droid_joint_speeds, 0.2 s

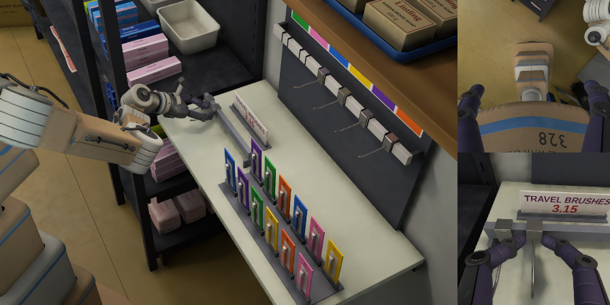R joints 40 23 -74 70 42 -69 151, 575 -350 59, 70 -51 -50, -59 -81 0, 19, tips 0 -18 146, 0 17 147. L joints 161 -15 -120 82 -35 73 -63, 283 -26 437, 0 0 -100, 0 -100 0, 126, tips 0 75 146, 0 -74 147. Torso joints 606. Base. Camera -442 -917 1124, 61 30 -73, 45 -89 1

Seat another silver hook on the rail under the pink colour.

[-0.16, -0.13, 0.24, -0.27, -0.05, 0.33, -0.09, 0.85, 0.000, 0.000, 0.000, 0.000, 0.000, 0.000, 0.00, 0.00, 0.00, 0.01, 0.00, -0.01, 0.00, 0.00, 0.000, 0.000, 0.000, 0.000, 0.000, 0.000, 0.002, 0.000, 0.000, 0.00]
